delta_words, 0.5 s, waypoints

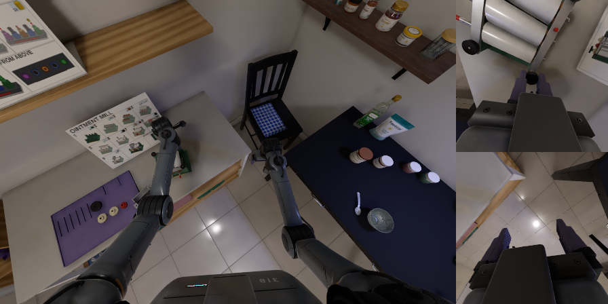R 189 823 265, 0 100 0, 100 0 6, 94. L -290 791 349, 0 100 -1, -55 0 84, 24. Base. Camera 920, 0 93 36, 100 0 0

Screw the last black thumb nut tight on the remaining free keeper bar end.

R right 0 L right 1 down 12 tipaway 0 close 24 B500500500
